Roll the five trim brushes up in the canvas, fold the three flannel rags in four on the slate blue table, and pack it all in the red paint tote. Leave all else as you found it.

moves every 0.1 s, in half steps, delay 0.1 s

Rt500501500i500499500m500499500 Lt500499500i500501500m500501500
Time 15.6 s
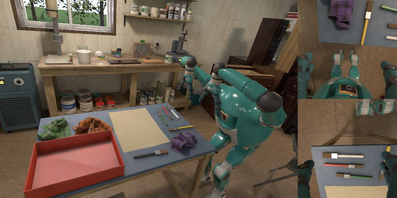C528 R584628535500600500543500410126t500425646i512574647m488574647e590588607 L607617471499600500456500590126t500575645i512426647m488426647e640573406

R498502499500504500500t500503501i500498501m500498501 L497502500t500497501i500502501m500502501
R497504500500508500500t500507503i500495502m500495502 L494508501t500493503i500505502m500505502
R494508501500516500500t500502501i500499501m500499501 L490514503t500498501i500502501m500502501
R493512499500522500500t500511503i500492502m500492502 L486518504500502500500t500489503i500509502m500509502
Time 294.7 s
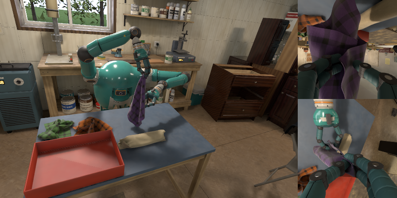C528 R504581477535591476570458442000t500497645i512502646m488503647e418562484 L506630477447531421583500444019t500518644i512482646m488483646e589612576

Lt500495499i500505499m500505499
Lt500506503i500497502m500495502
Lt500505502
Lm500495501
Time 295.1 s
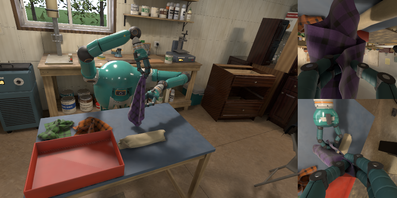C528 R504581477535591476570458442000t500497645i512502646m488503647e418562484 L506630477447531421583500444016t500517645i512484646m488484647e589612576

Lt500496500i500504500m500505500
Lt500495500m500505500
Li500505500m500505500
Lt500496500i500505500m500505500
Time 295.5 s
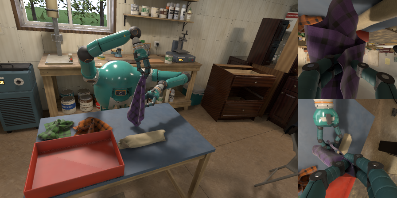C528 R504581477535591476570458442000t500497645i512502646m488503647e418562484 L506630477447531421583500444011t500514645i512487646m488487647e589612576

Lt500496500i500505500m500505500
Lt500496500i500505500m500506500
Lt500496500i500505500m500506500
Lt500496500i500505500m500506500
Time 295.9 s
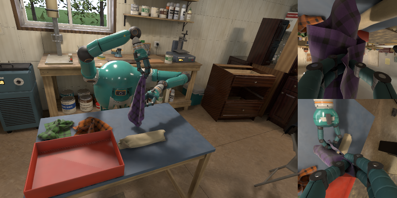C528 R504581477535591476570458442000t500497645i512502646m488503647e418562484 L506630477447531421583500444001t500510645i512492647m488492647e589612576

Lt500495500i500505500m500506500
Lt500494499i500506499m500506499
Lt500495498i500504498m500505498
Lt500486493i500511495m500512494
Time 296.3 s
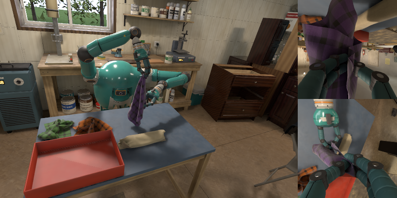C528 R504581477535591476570458442000t500497645i512502646m488503647e418562484 L506630477447531421583500444000t500510647i512494648m488494649e589612576

Lt500479489i500517492m500518491
Lt500475486i500520490m500521489
hold
hold
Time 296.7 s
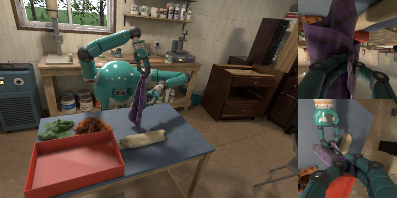C528 R504581477535591476570458442000t500497645i512502646m488503647e418562484 L506630477447531421583500444000t500510647i512494648m488495648e589612576

hold
hold
hold
hold
